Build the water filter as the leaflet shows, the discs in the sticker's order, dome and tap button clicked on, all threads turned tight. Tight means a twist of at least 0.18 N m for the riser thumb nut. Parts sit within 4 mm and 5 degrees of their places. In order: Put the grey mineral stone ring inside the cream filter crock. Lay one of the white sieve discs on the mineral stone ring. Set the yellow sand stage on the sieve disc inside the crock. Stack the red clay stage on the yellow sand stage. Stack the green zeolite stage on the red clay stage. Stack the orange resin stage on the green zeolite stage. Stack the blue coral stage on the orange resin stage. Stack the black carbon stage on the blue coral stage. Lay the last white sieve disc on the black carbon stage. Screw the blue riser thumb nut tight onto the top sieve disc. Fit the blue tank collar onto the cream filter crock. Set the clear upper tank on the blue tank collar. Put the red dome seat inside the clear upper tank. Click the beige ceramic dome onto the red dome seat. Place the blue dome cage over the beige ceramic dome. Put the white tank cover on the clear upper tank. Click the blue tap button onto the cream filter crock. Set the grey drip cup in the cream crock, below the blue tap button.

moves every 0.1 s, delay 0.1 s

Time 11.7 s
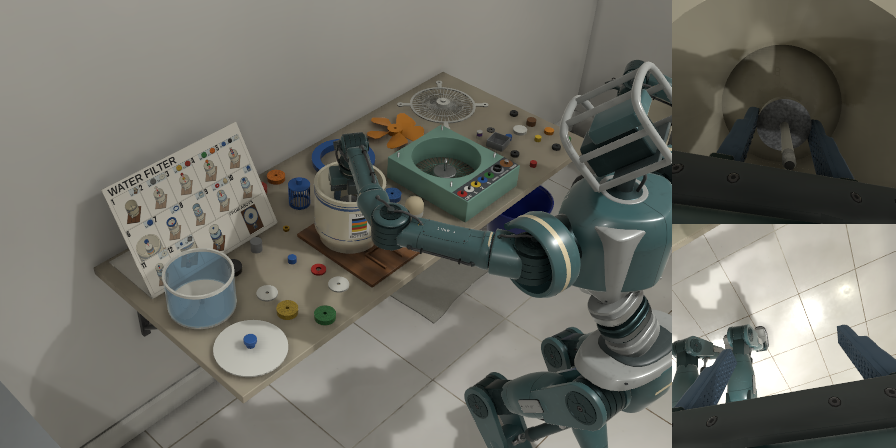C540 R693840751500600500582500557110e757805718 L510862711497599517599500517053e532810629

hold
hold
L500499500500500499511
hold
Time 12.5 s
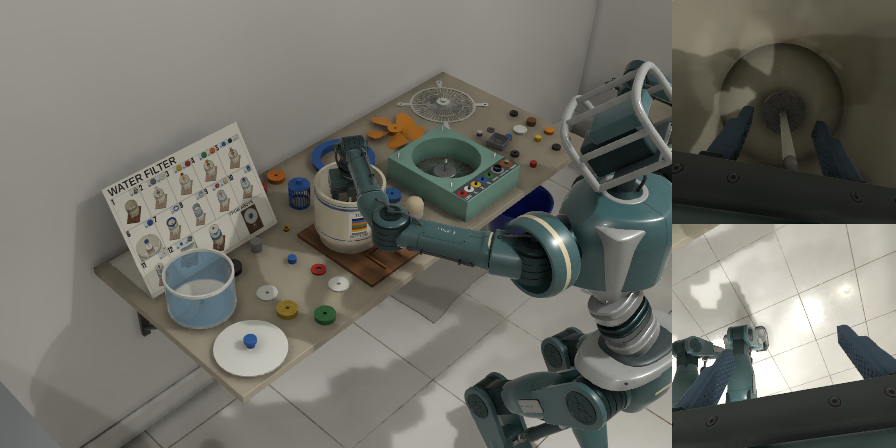C540 R693840751500600500582500557110e757805718 L510863711498599517599500517064e532810629

L500476500
L500462500
L500454500
L500455499e503477502
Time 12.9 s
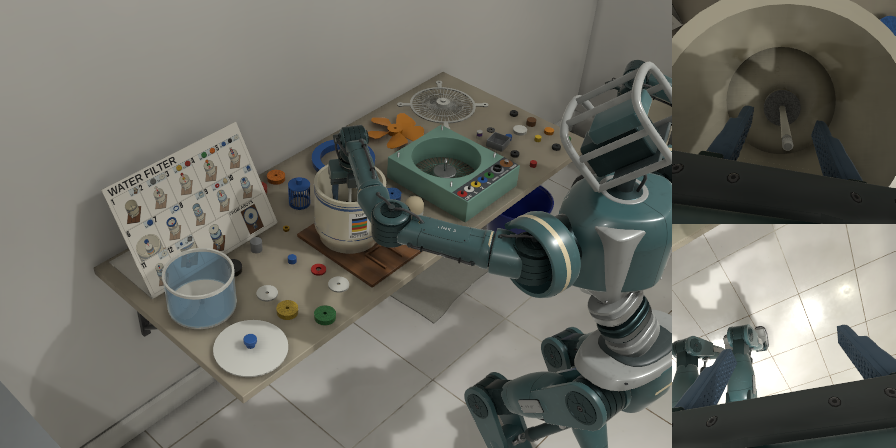C540 R693840751500600500582500557110e757805718 L510853711498599517599500517064e532806630

L501461494499499500500
L501469479498498500500
L500477464497497500500
L499491453497497499500
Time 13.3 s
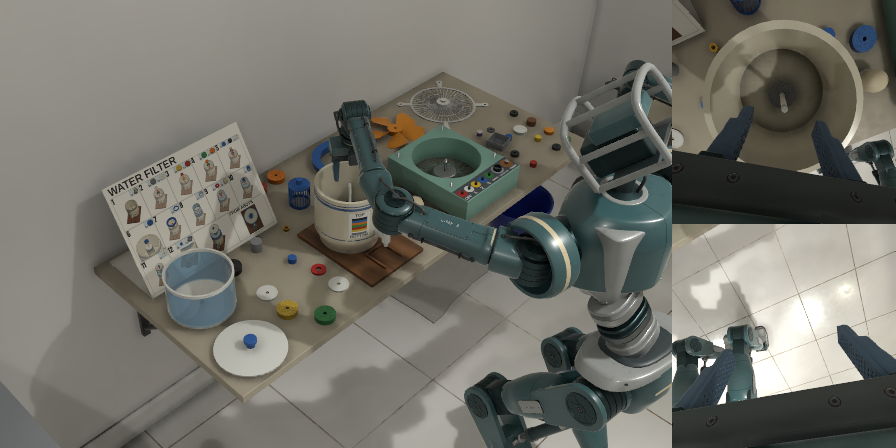C540 R693840751500600500582500557110e757805718 L511836707497599516598500518064e532798628

L499505449497497499500
L497520450496496499500
L496530455496496498500
L495538461496496498500e498513463
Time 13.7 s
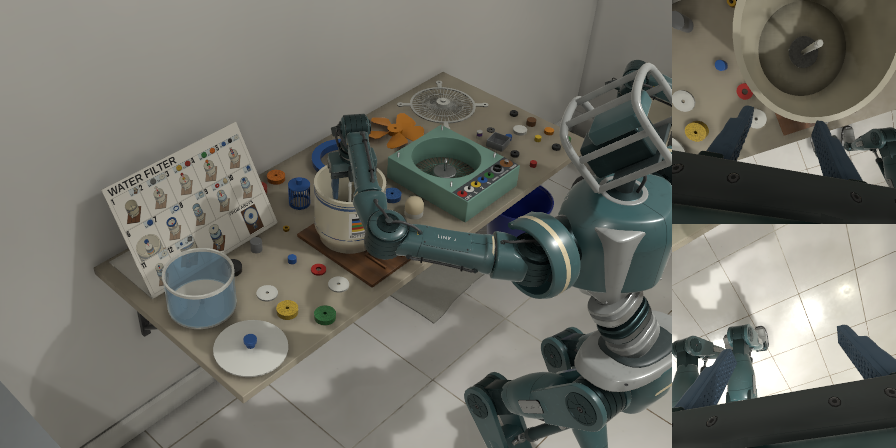C540 R693840751500600500582500557110e757805718 L510836686497599511597500523064e528800609

L494543466496497499500e500510469
L493546472496497499500e500514477
L493548477496496498500e501515484
L492548483497496499500e501512491
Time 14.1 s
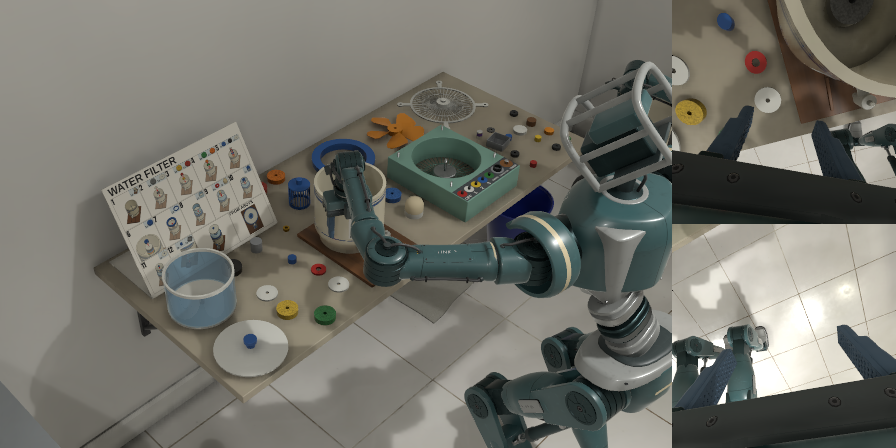C540 R693840751500600500582500557110e757805718 L507854671498600505596500528064e527806595

L492545487497497499500
L494535491498498499500
L496524495498499500500
L497512498499499500500
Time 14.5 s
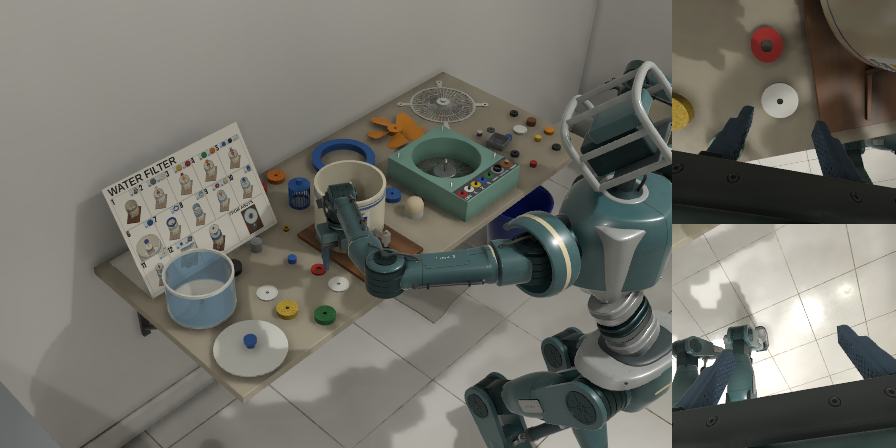C540 R693840751500600500582500557110e757804718 L504875664500600500594500533064e528812593

hold
hold
hold
hold
L500509500
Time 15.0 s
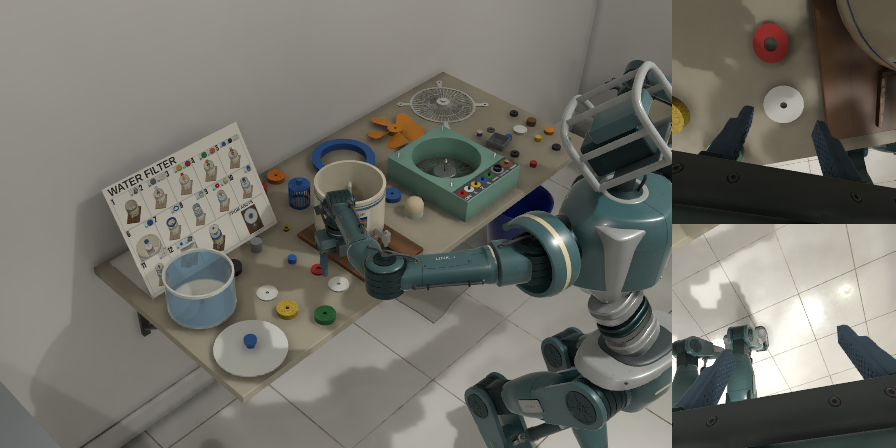C540 R693840751500600500582500557110e757804718 L503876664500600500594500534064e528812593

L500518500
L500523500
L500522500
L500518499
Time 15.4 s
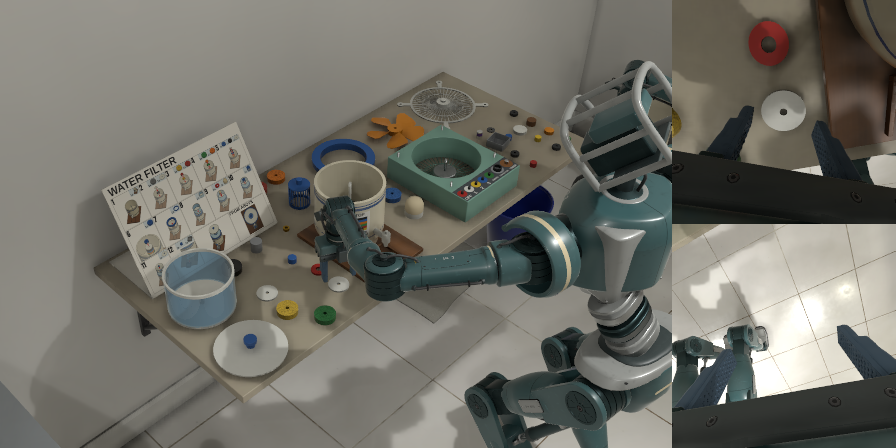C540 R693840751500600500582500557110e757804718 L503883664500600500594500534064e528814594

L500513500
L500507500
hold
hold
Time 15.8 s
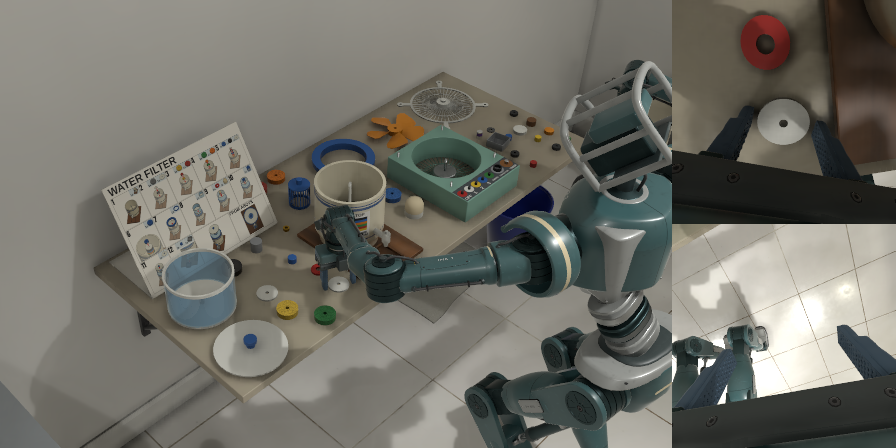C540 R693840751500600500582500557110e757804718 L503889664500600500594500534064e528816595

L500500500500500500495
hold
L500500500500500500495
hold
